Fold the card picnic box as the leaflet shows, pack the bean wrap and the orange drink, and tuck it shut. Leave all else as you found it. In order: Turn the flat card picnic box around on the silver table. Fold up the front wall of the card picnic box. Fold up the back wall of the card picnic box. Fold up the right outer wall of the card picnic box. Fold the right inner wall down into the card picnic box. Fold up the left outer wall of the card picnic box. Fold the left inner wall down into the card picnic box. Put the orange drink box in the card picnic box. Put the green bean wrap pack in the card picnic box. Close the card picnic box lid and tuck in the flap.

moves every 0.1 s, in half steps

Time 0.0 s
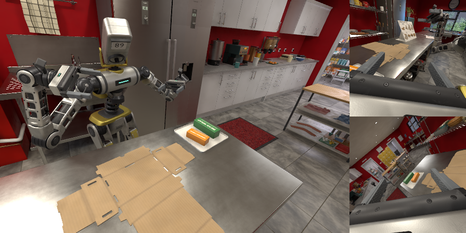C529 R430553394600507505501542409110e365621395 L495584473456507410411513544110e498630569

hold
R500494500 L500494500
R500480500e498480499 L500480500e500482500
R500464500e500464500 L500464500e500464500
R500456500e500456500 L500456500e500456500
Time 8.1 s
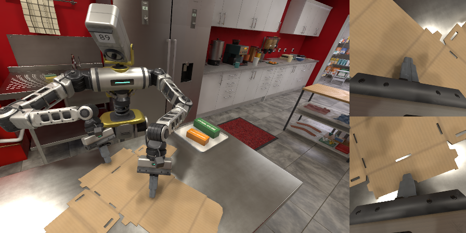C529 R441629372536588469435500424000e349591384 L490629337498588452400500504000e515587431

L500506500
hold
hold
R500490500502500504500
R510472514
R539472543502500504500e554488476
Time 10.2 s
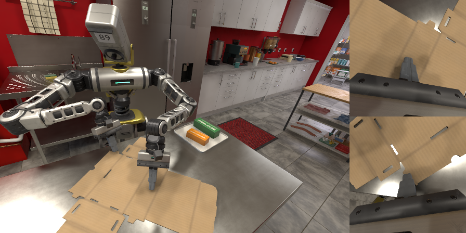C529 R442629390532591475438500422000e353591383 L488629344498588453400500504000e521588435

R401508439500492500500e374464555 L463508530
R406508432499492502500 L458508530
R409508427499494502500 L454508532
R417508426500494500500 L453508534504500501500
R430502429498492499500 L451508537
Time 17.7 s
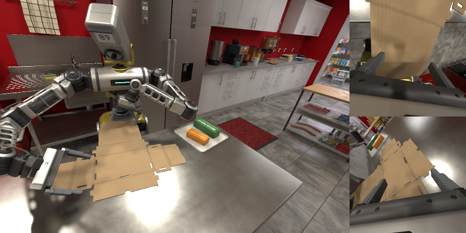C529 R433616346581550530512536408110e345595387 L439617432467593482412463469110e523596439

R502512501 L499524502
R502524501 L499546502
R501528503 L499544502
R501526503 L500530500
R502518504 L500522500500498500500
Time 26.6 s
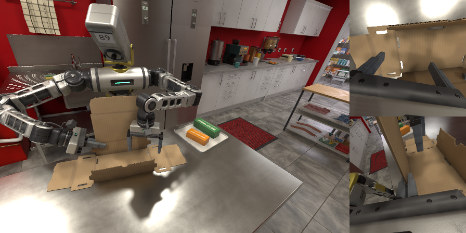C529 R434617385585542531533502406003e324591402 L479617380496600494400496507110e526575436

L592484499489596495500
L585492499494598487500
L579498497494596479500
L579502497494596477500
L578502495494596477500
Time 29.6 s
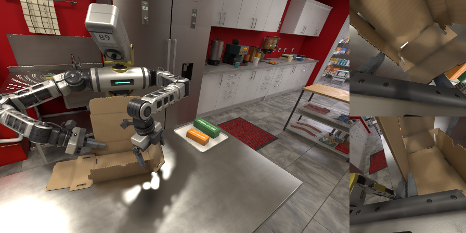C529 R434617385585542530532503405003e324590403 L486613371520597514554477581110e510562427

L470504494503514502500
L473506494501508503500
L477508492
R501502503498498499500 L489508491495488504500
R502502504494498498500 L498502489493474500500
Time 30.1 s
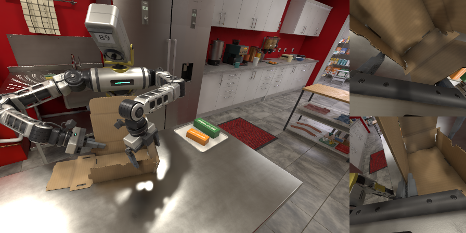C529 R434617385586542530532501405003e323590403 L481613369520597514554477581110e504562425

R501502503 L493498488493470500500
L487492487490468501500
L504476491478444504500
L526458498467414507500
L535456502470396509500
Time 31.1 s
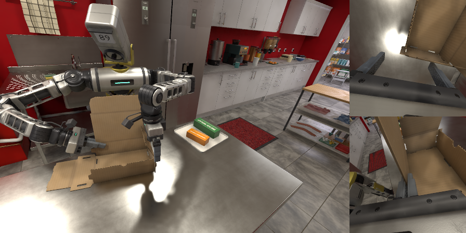C529 R434617385586542530533500406003e323590403 L487604368505600502466500594110e516558431

hold
hold
L507506507497454505500
L513514516494410508500
L512520525496392507500
L503526531498390503500
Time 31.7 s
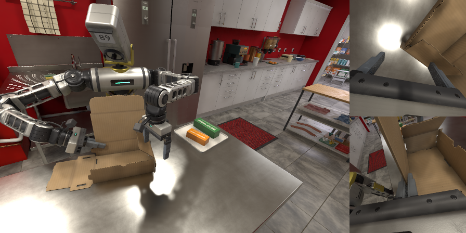C529 R434617385586542529532500405003e323590403 L489606371500600500424500565110e521560434

R501502503 L496536538499390502500
L491544542498390499500
L489552545501396498500
L486560543500408500500
L488566528500442500500
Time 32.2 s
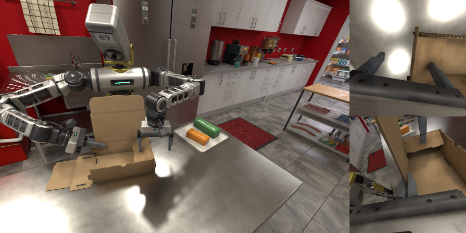C529 R434617385586542529532499405003e323590403 L487615381500600500401500484110e530564440

L495564511
L500554500
L502540501
L502522501
hold
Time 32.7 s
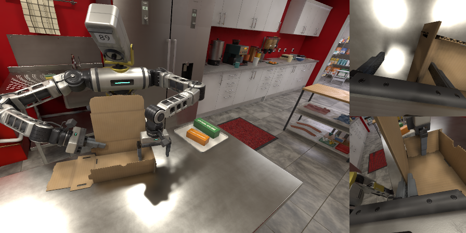C529 R434617385586542530533500406003e323590403 L486629383500600500405500468110e530569440

hold
hold
L477500484500500500460
L457500474500500500460
L465500481501500498460
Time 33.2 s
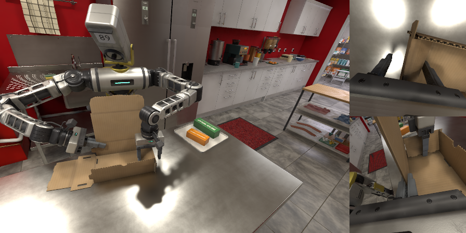C529 R434617385586542530533500406003e323590403 L480629380500600500405500468066e527570437

L488498492500500500460
L500500500500500500460
L503500499501500498469e497490498
L502500501503500488500
L502500501507500478500
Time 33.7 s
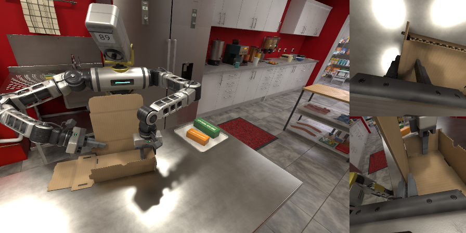C529 R434617385586541530533500406003e323590403 L480629380500600500405500468036e525568436

L503500502510500471500
L503502502509500468500
L505504503508500477500
R502506501499500504500 L505510503503500488500
L508512506499500502500
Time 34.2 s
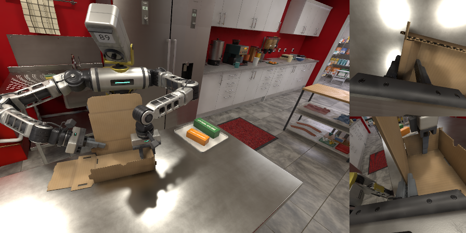C529 R434617385586541530533500406003e323590403 L480628380506600502406506468034e522567433

L511512505497500512500
L514508507498500511500
L511504505499500504500
R503502499
hold
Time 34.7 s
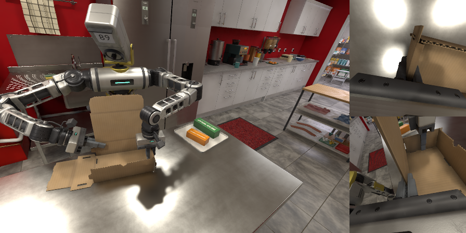C529 R434617385585543530533500406003e323590403 L482629381501600501405501468009e527569437

L503500499499500502500
hold
hold
L501500498499500502504
hold
L500500500499500502497
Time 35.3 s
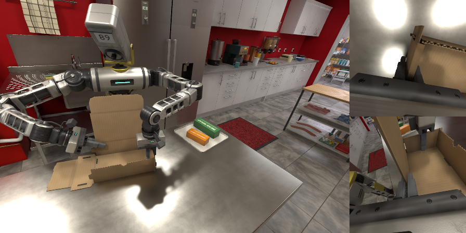C529 R434617385585543530533500406003e323590403 L483629381500600500405500467013e527569437

hold
L501500498500500500497
L501500498
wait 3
R500500500500500500500
L500500500499500502504
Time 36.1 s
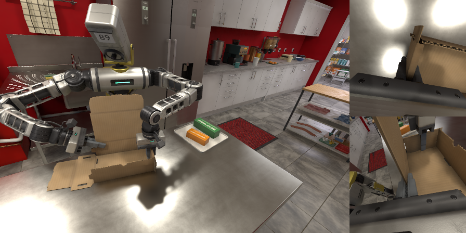C529 R434617385585543530533500406003e323590403 L483629381501600500405501467009e527568437

hold
hold
R500500500500500500540 L500500500500500500487
R500500500500500500540
R500500500500500500540
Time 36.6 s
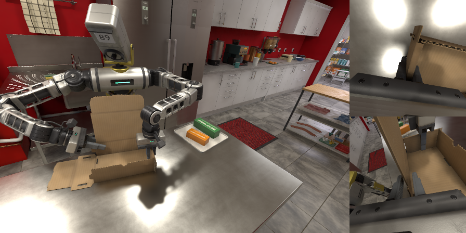C529 R434617385585543530533500406039e323590403 L483629381500600500405500467009e527568437

R500500500501500498514
hold
R501500498500500500500
R487490494
R452466482500502500500
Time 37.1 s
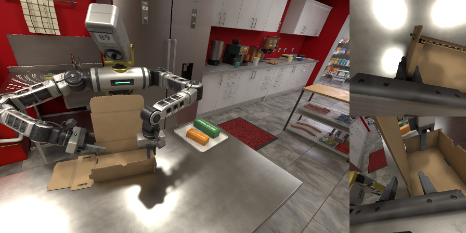C529 R433616385585543530533500406053e323590403 L483629381500600500405500467009e527568437

R423448470502506501500
R421450464506514506500
R435464461510526514500
R448482456516538520500
R455494453518548524500
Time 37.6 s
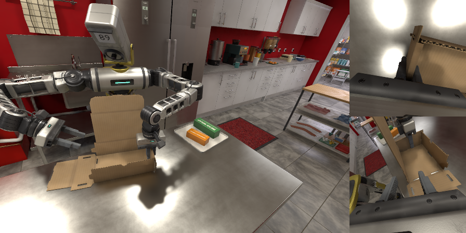C529 R415606375586549517515509401053e313576413 L483629381500600500405500467009e527568437

R457500452517552526500
R456500454517552528500
R456500454518552527500
R456500454518552527500
R453500454518552527500
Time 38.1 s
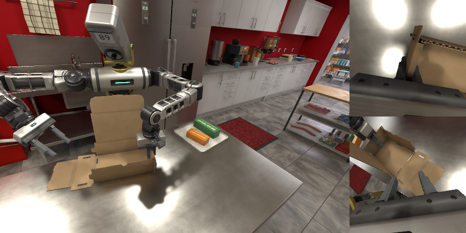C529 R404606363572568488464522409053e311569418 L483629381500600500405500467009e527568437

R452500456518552527500
R452500456518554527500
R451500458520554528500
R450498459519554529500
R453504462517550526500 L500500500498500506500
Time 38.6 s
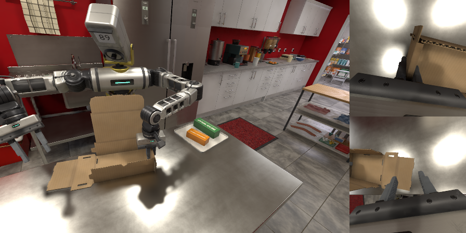C529 R392606352546585474425521437053e314574412 L483629381500600500405500467009e527568437

R462516470513542521500 L500500500495500518500
R475536481509532516500 L502500501491500528500
R491560492502516508500 L502500501489500534500
R511564502498506503500 L502500501490500529500
R531538511
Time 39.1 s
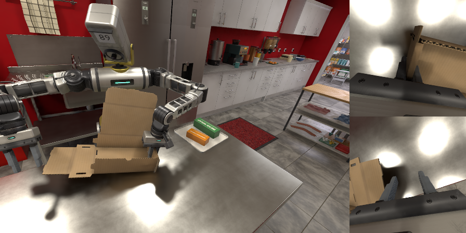C529 R386617347525592470408513463053e317579408 L483629381478597492408477469009e535573445

R543506514500500500500e521514476 L500500500501500498500
R535488512505500503500 L498500499507500483500
R529480510512500508500 L498500499511500473500
R542478516518500512500 L494500498510500471500
R560468521521502516500 L494500498508500474500
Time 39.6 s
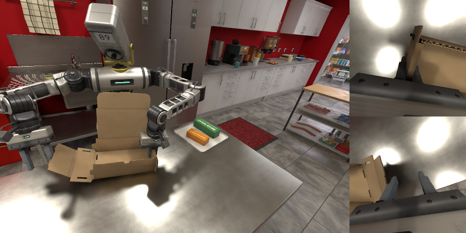C529 R395614350520595476407510465052e325584399 L483629381494600498406493467009e530570440

R576454527524502518500e603504417 L497500501504502486500
R587446532528502519500e615470418
R596452536529500522500e614444430 L500500500
R595468535524500521500e605438447
R582488528e576450469
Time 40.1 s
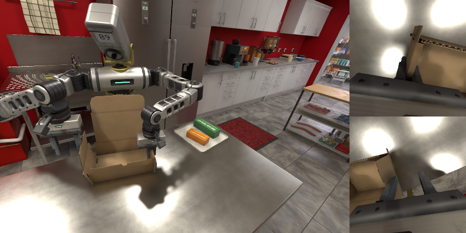C529 R418603358501600498405501467052e354576380 L483629381500600500405499467009e527569438

R567506523e548464482
R554522519500500500500e533478491
R542524513e523488494 Le498498499
R523516508e511494498 L497500501500500500500
L497500501
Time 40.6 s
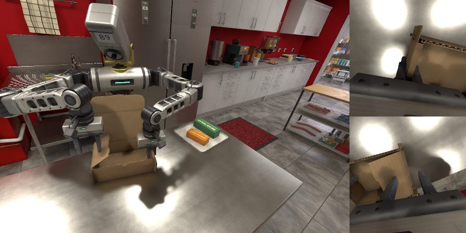C529 R430607363499600500405499468052e362570377 L483629381500600500406500467009e527569438

R502500501
hold
R504508501
R514530504e503498499 Le498498499
R520550506e506502499
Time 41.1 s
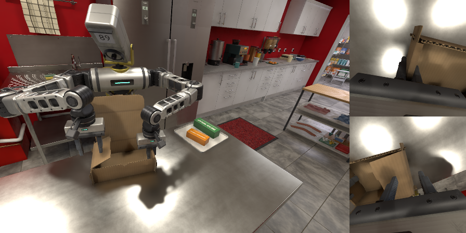C529 R432609363500600500405499468052e363570377 L483629381500600500406500467009e527568438

R514562504
R506566502
R502566501
R497560501
R498548499
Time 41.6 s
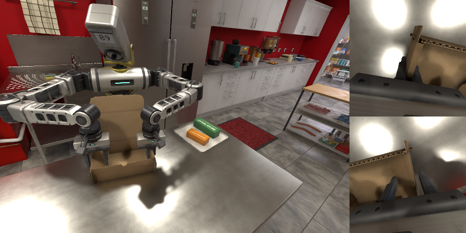C529 R434624364500600500405500467053e363576377 L483629381500600500405500467009e527569437

R498534499
hold
R498504499
R498500499
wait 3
R500498500
R499498502
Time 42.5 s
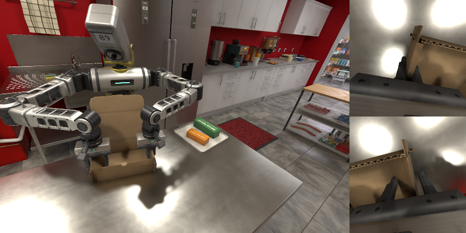C529 R434629364500600500405500467053e363578378 L482629381500600500405500467009e527569437

hold
hold
hold
R498498499500500500460
R498498499500500500460
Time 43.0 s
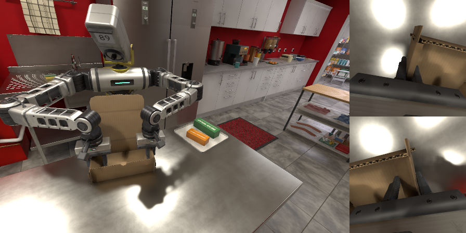C529 R434629364500600500406500467037e362578378 L482629381500600499405499468009e527569437

R494500498499500502467
R497504501499500504500
R496502499496500514500
R496502499492500523500
R494504498491500532500
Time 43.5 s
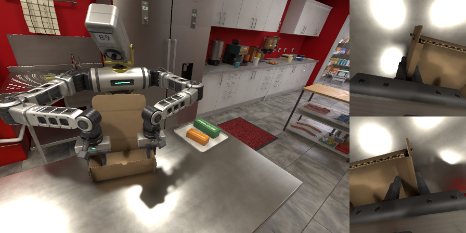C529 R434628364498600499406497467037e363577377 L482629381498600499405498467009e528569438

R494506498488502535500
R493508500492502526500
R491510499497502512500
R489514498502502497500
R486512496506500487500
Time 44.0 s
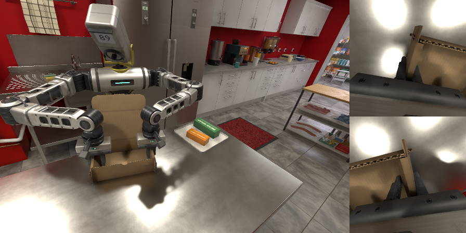C529 R433628364496600498406495467030e364577377 L483629381500600500405500467009e527569437

R483508496504500491500
R488502497
hold
R498500499
R498500499
hold
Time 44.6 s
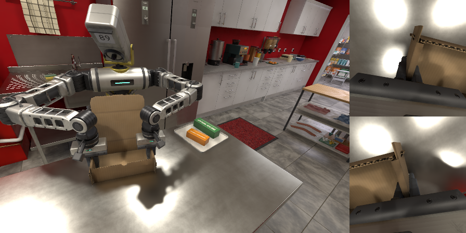C529 R431629363500600500406500467009e360578378 L483629381501600500405501467009e527568437

R498500499500500500504
hold
R500500500501500498497
hold
hold
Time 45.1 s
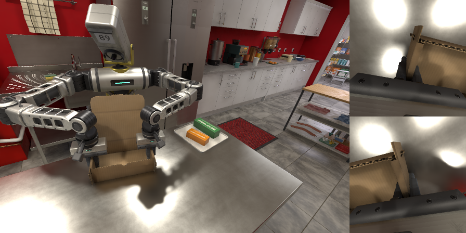C529 R431629363500600500406500467010e360578378 L482629381500600500406500467009e527568437

hold
hold
hold
R500500500500502500504
hold
R500500500500500500500
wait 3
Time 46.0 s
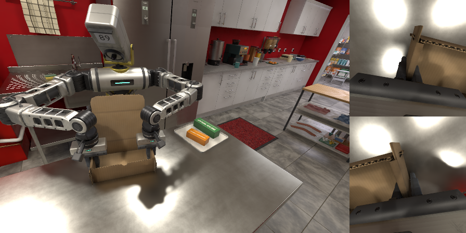C529 R431629363500600500405500468014e360578378 L483629381500600500405500467009e527568437

R500500500500500500494
hold
hold
hold
hold
R500500500500500500497
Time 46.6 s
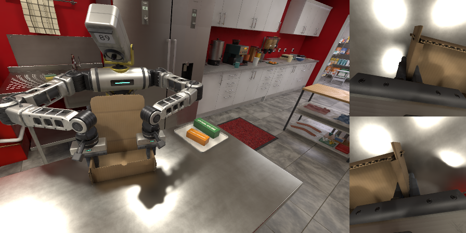C529 R431629363500600500405500468009e360578378 L483629381500600500405500467009e527569437

hold
hold
R500500500500500500504
hold
R500500500500500500497
hold
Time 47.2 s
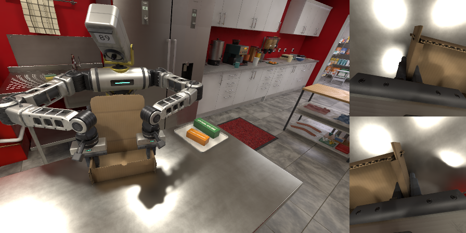C529 R431629363500600500405500467010e360578378 L483629381500600500405500467009e527568437

hold
hold
hold
hold
R500500500500500500505
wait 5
R500500500500500500493
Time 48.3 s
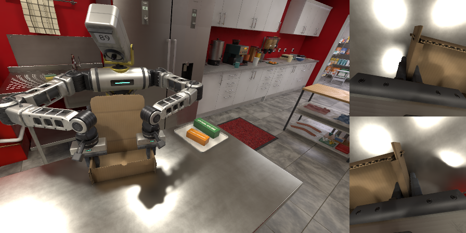C529 R431629363500600500405500467015e360578378 L483629381500600500405500467009e527568437

hold
hold
hold
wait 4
R500500500500500500504
hold
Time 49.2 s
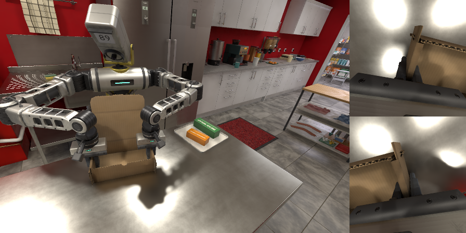C529 R431629363500600500405500467013e360578378 L483629381500600500405500467009e527568437

R500500500500500500497
hold
hold
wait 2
R500500500500500500504
hold
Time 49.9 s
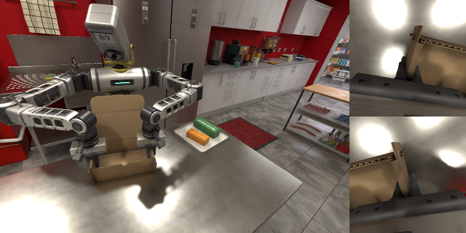C529 R431629363500600500405500467014e360578378 L483629381500600500405500467009e527568437

hold
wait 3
R500494500
R500488500
R500490500
hold
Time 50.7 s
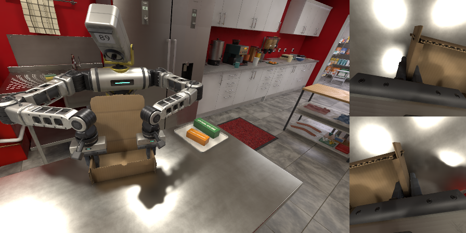C529 R431627363500600500405500467014e360577378 L483629381500600500405500467009e527568437

hold
R500500500500500500494
hold
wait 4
R500502500
R500508500
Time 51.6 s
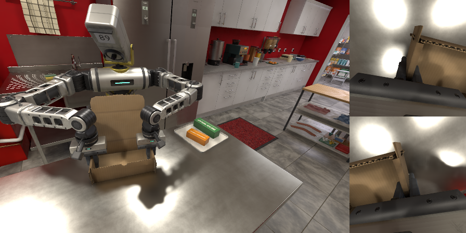C529 R431628363500600500406500467009e360577378 L483629381501600500405501467009e527568437

R500512500
R500514500
R500518500
R497520501
hold
hold
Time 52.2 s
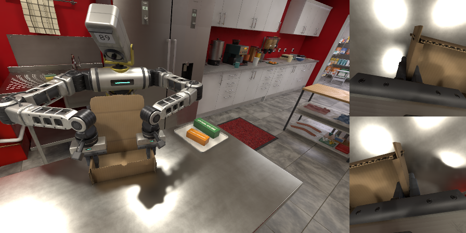C529 R431628363501600499406501467009e360578378 L483629381501600500406501467009e527568437

hold
R499508502502502501495
R499500502
R499498497496500499500
R501496496491500499500
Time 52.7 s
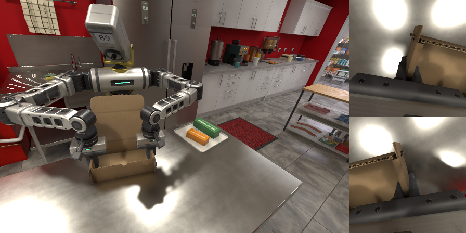C529 R430628363500600498406500467008e359578378 L483629381501600499405501467009e527568437

R503496495491500496500
R502498497
hold
R501500498
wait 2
R501500498498500499515
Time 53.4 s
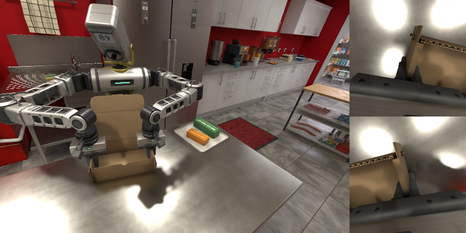C529 R431628362501600496406500467008e359577378 L483629381501600499405500467009e527568437

hold
hold
R500500500498500499488
hold
hold
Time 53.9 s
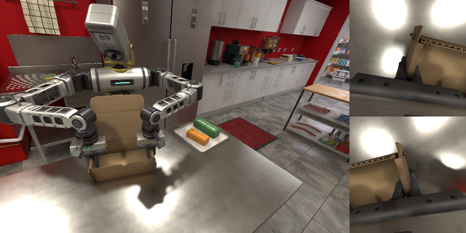C529 R431628362502600496406500467013e359577378 L482629381500600500405500467009e527569437

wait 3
R497500498499502502500
R494500498
R492502497
hold
R493504496
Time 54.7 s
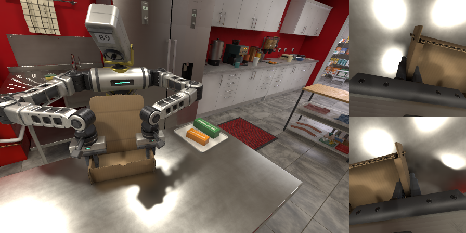C529 R431628362503600496405501467012e358578379 L482629381500600500405500467009e527569437

R495506497
hold
hold
R494500498
R494496498
R495494497
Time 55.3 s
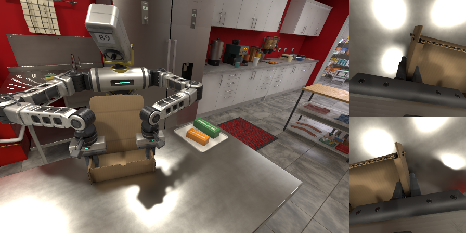C529 R430627362503600496405501467012e358578379 L482629381500600500405500468009e527569437

R495494497
hold
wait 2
R495498497498500503500
hold
R494500498498500506500
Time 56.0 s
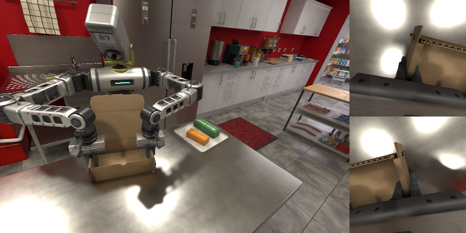C529 R430627362502600495406500467012e358577379 L482629381499600499405499467009e527569437

R492500497
R491500496
hold
hold
hold
